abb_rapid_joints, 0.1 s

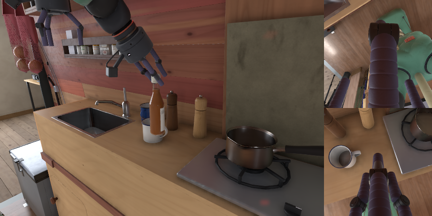R joints -20 -11 39 84 -51 50 26, 570 -168 1254, 59 -16 -79, 16 -94 30, 31. L joints -33 12 -3 88 -17 94 33, 413 76 1350, 0 0 -100, 0 -100 0, 102. Torso joints 264. Camera 138 -531 1346, 74 60 -31, 63 -78 -2
T_ROB_R: MoveAbsJ [-20.1,-11.4,38.7,84.5,-50.9,50.3,26.1], vmax, fine, tool0;
T_ROB_R: g_MoveTo 31.5;
T_ROB_L: MoveAbsJ [-32.7,11.6,-3.0,88.3,-16.8,94.2,33.1], vmax, fine, tool0;
T_ROB_L: g_MoveTo 102.0;
Set_torso [263.7];

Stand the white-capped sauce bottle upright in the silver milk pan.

T_ROB_R: MoveAbsJ [-16.5,-10.1,36.7,82.8,-48.8,49.3,20.9], vmax, fine, tool0;
T_ROB_R: g_MoveTo 0.2;
